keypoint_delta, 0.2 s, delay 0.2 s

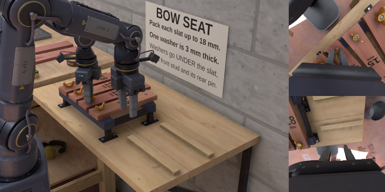R -51 563 1034, 0 100 0, 56 0 -83, 45. L -194 628 1237, 0 100 0, 18 0 98, 16. Base. Camera 735, 0 45 89, 100 1 0

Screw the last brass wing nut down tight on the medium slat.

R500500500 L500500500507499480493499521 B500500500
